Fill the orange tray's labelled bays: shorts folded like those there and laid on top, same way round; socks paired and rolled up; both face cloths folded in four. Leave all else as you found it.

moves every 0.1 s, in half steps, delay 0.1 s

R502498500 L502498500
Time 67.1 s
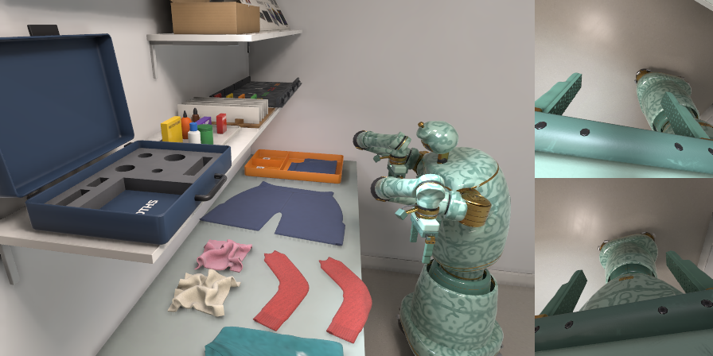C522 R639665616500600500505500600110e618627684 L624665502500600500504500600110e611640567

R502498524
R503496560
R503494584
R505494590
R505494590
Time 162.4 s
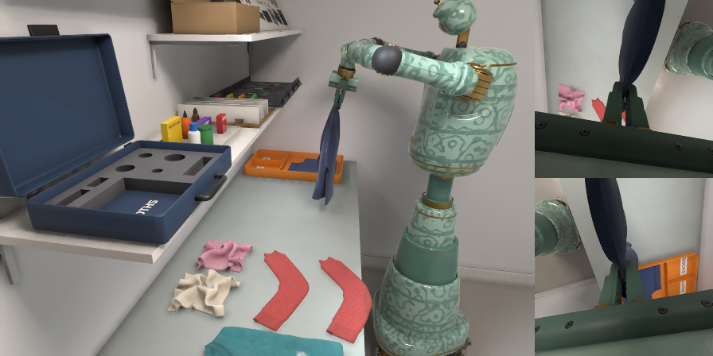C522 R579578660479598499404479519007e632523721 L573576629481598509596521481006e596523552

E510520
E522544
E531562
E530560
hold
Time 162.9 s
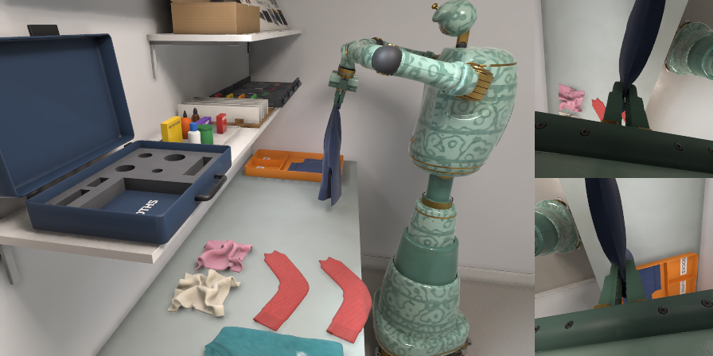C522 R579578661479598499404479519007e632523721 L573576629481598509596521481006e596523552

hold
hold
hold
hold
hold
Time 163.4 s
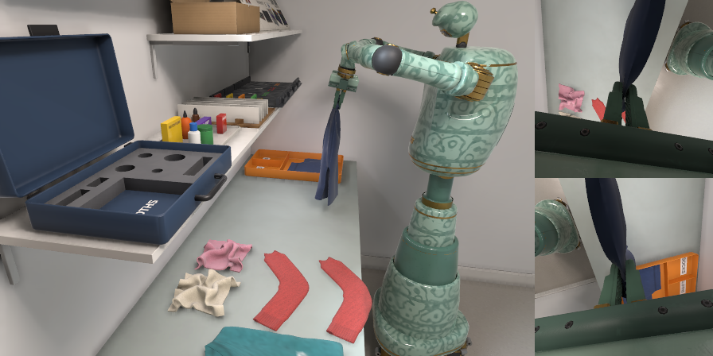C522 R579578661479598499404479519007e632523721 L573576629481598509596521481006e596523552

hold
hold
hold
hold
hold
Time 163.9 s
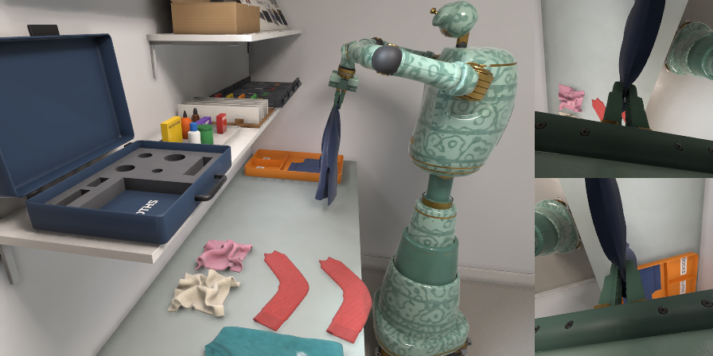C522 R579578661479598499404479519007e632523721 L573576629481598509596521481006e596523552

hold
hold
hold
hold
hold
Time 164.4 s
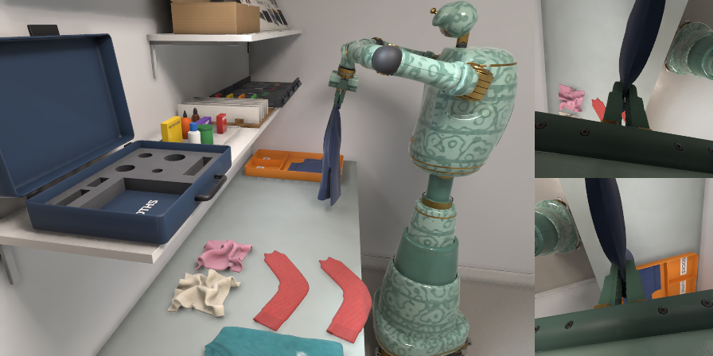C522 R579578660479598499404479519007e632523721 L573576629481598509596521481006e596523552

hold
hold
hold
hold
hold
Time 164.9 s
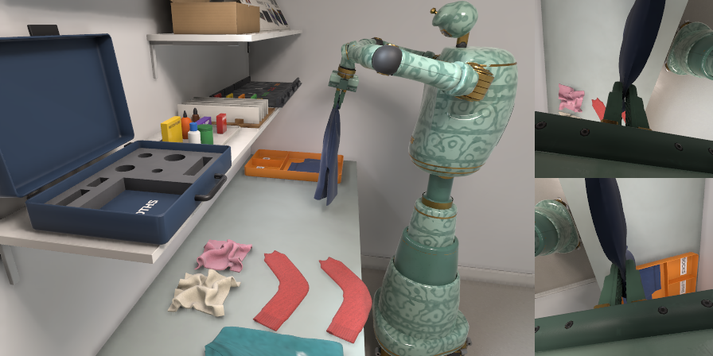C522 R579578661479598499404479519007e632523721 L573576629481598509596521481006e596523552

hold
hold
hold
hold
hold
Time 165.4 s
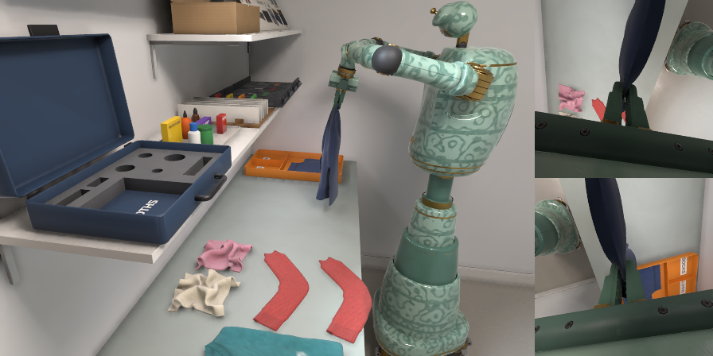C522 R579578660479598499404479519007e632523721 L573576629481598509596521481006e596523552

hold
hold
hold
hold
hold
